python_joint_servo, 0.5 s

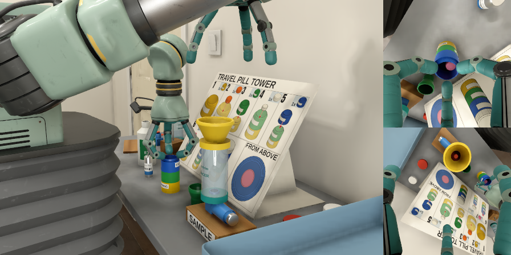R joints 119 42 -82 108 -112 138 110, 402 -202 324, 0 0 -100, 0 100 0, 142, tips 0 -82 147, 71 41 147, -71 41 147. L joints 106 12 -108 115 -106 83 138, 385 -1 84, 0 0 -100, 45 89 0, 31, tips 0 24 133, 21 -12 133, -20 -12 132. Torso joints 336. Base. Camera -51 -686 340, 57 79 -22, 81 -59 0
right.servo_j([2.074, 0.738, -1.436, 1.891, -1.962, 2.404, 1.920])
right.gripper.move(0.142)
right.move_thumb(0.000, -0.082, 0.147)
right.move_index(0.071, 0.041, 0.147)
right.move_middle(-0.071, 0.041, 0.147)
left.servo_j([1.854, 0.211, -1.889, 2.013, -1.845, 1.454, 2.416])
left.gripper.move(0.031)
left.move_thumb(0.000, 0.024, 0.133)
left.move_index(0.021, -0.012, 0.133)
left.move_middle(-0.020, -0.012, 0.132)
torso.move(0.336)
base.move(0.000, 0.000, 0.000)

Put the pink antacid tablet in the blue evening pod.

left.servo_j([1.907, 0.222, -1.847, 2.008, -1.788, 1.495, 2.374])
left.gripper.move(0.047)
left.move_thumb(0.000, 0.031, 0.133)
left.move_index(0.027, -0.016, 0.133)
left.move_middle(-0.027, -0.016, 0.132)
